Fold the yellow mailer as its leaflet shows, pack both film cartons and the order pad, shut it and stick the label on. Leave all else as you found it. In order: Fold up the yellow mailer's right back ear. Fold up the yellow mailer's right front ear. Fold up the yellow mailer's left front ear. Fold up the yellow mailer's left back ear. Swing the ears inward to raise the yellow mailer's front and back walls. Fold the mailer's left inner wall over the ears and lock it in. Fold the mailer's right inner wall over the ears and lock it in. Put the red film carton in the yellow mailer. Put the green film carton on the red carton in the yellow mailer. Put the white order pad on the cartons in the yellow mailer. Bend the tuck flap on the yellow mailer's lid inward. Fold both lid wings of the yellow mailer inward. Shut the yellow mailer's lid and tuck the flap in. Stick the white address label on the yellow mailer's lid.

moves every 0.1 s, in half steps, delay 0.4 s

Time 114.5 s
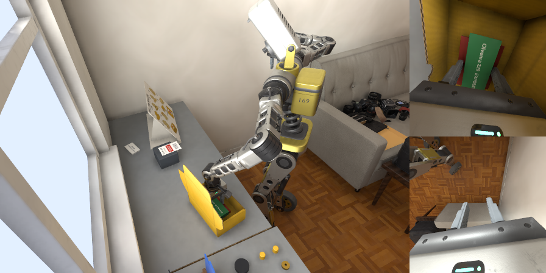C538 R599679634500600500443500582040e668642622 L493744424503600495417500445065e540640405

L500472500
hold
hold
hold
hold
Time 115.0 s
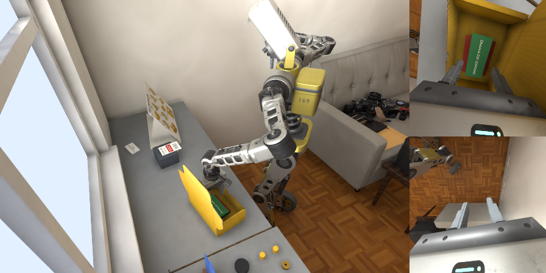C538 R599679634500600500443500582040e668642622 L493727424502600495417499445065e550637403

L516490509
L535478520e537498497
L554462531
L566454538
L560460532
L544472523
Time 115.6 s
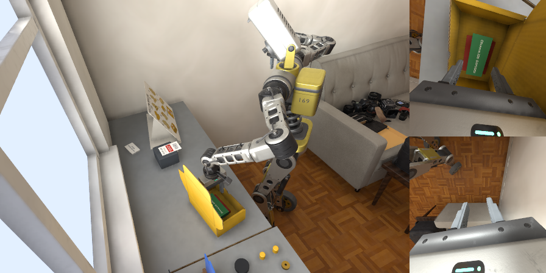C538 R599679634500600500443500582040e668642622 L493725424503600495417500445065e552636403

L523486513
hold
hold
hold
B504500496
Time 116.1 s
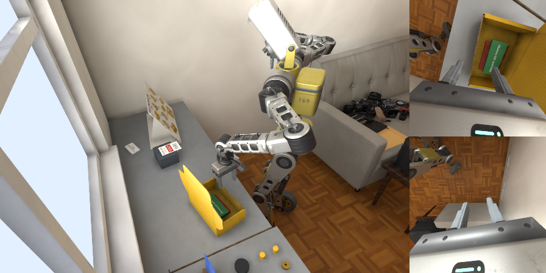C538 R599679634500600500443500582040e668642622 L508715433502600495417499445065e566633404

B513500484
B527499468
L495500503 B540498452
R499502503 B550497441
B556497434
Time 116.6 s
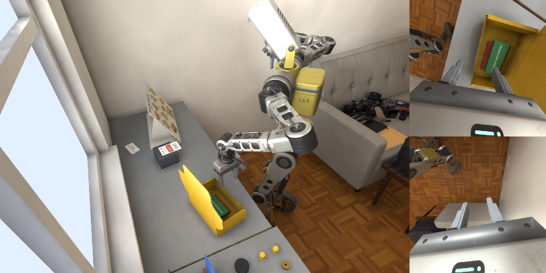C538 R599679634500600500443500582040e668642622 L509714434503600495416500445065e565632404

L498500501 B557497431
L498500501500502500500 B555497433
B549497440
B540498452
B527499467
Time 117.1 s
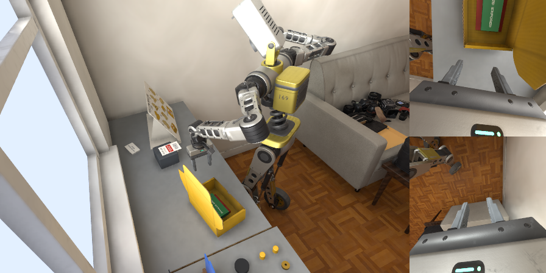C538 R602679643500600500459500591040e667642618 L476714463502600495408500461065e526632423

R501498497 B513499484
R499498498 L504500495
hold
L502500499500498500500
hold
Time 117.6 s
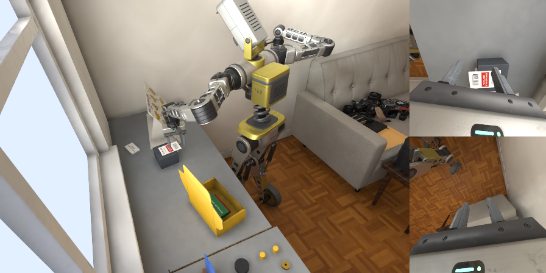C538 R606680653500600500478500598040e665642615 L446714502501600494402500481065e487632452

hold
hold
L483484497497514499500
L462468497494530499500
L434450498493552500500
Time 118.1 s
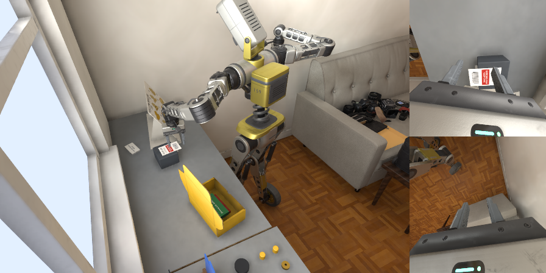C538 R606679653500600500478500598040e665642615 L446714502501600495402500481065e487632453

L413438503490568499503
L399438514491576497500e431514529
L392446529491580494500e419524537
L386458542494582494500
L386470552494582494504
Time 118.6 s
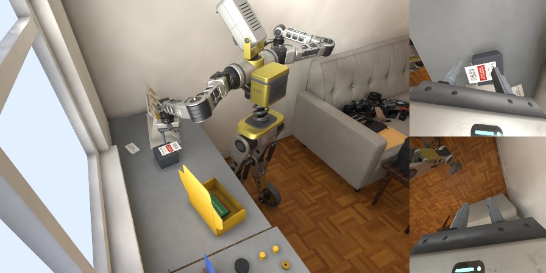C538 R606679653500600500479500598040e665642615 L438708502500600491400500503065e483632455

L389484560497582495500
L391496568499582496500
L394512571503582498500
L400524574506582498504
L408540571508582502500
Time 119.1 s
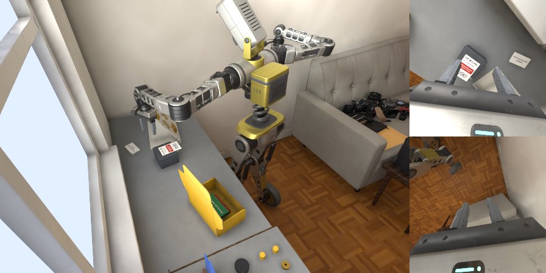C538 R606679653500600500479500598040e665642615 L409695510496599486428506569072e461636466

L416554568510580508500
L427570560513580513500
L442582553514580517504
L459596539516576523500
L474602527516570528500
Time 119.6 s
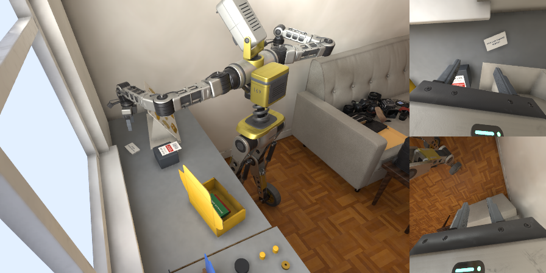C538 R606679653500600500479500598040e665642615 L384697527492600494488505599076e443643487

L486588512514556524500
L496564505511538519500e504512492
L500532500505520511500
hold
L499500498501500502500
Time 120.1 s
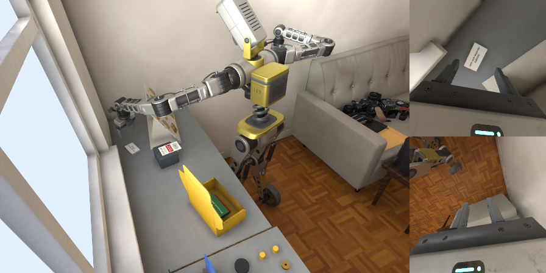C538 R606679653500600500479500598040e665642615 L368721542481596519562497578080e439652497

L499502498
hold
hold
hold
L502500499
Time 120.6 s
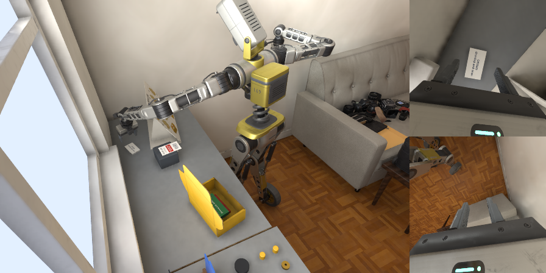C538 R606679653500600500479500598040e665642615 L367729543476593527576500565080e440653496

L502500496
hold
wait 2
L500516500
L502534499
L502554499
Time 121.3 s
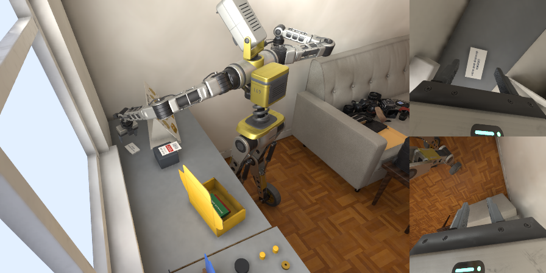C538 R606679653500600500479500598040e665642615 L368730542476593527575500566080e440653495

L503562501
L502558499
L502548499
L500538500
L500530500
